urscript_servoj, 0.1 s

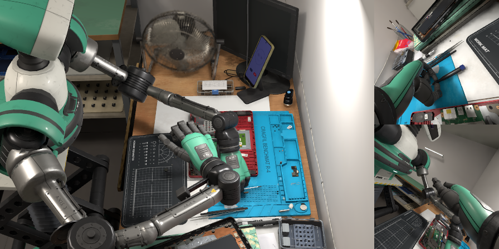R joints 75 58 -74 93 -19 83 93, 397 -118 244, -38 61 -69, -24 66 71, 0, tips 64 96 80, 23 80 105, 5 84 111, -14 78 105, -31 69 91. L joints 51 7 -48 69 60 -67 -44, 527 -72 3, 0 -1 -100, -16 99 -1, 0, tips 17 -34 106, 19 -54 108, 6 -44 63, -10 -43 56, -22 -42 51. Torso joints 225. Base. Camera 446 -1099 1246, -2 73 -68, 100 -3 -6
servoj([1.3096, 1.0155, -1.2890, 1.6160, -0.3323, 1.4509, 1.6306]) # right
rq_move(255) # right
set_thumb([0.064, 0.096, 0.080]) # right
set_index([0.023, 0.080, 0.105]) # right
set_middle([0.005, 0.084, 0.111]) # right
set_ring([-0.014, 0.078, 0.105]) # right
set_little([-0.031, 0.069, 0.091]) # right
servoj([0.8906, 0.1303, -0.8458, 1.2106, 1.0495, -1.1717, -0.7682]) # left
rq_move(255) # left
set_thumb([0.017, -0.034, 0.106]) # left
set_index([0.019, -0.054, 0.108]) # left
set_middle([0.006, -0.044, 0.063]) # left
set_ring([-0.010, -0.043, 0.056]) # left
set_little([-0.022, -0.042, 0.051]) # left
set_torso([0.225])
set_base([0.000, 0.000, 0.0000])

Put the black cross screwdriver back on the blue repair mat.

set_thumb([0.065, 0.096, 0.080]) # right
set_ring([-0.014, 0.079, 0.105]) # right
servoj([0.8882, 0.1316, -0.8463, 1.2137, 1.0486, -1.1711, -0.7672]) # left
rq_move(251) # left
set_thumb([0.017, -0.033, 0.106]) # left
set_index([0.019, -0.056, 0.107]) # left
set_middle([0.006, -0.045, 0.063]) # left
set_ring([-0.010, -0.043, 0.055]) # left
set_base([0.000, 0.000, 0.0001])
